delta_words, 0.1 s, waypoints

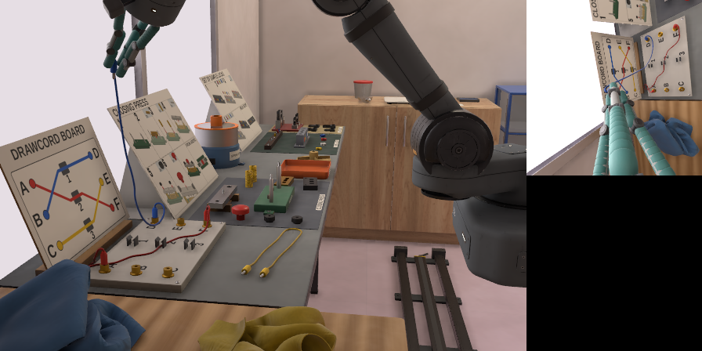R -256 72 1074, -50 71 49, 86 35 37, 15. Base. Camera 457, 0 25 97, 100 0 0

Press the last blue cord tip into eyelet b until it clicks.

R left 14 down 2 away 8 tipaway 1 ccw 1 tipleft 1 close 15 B500500500
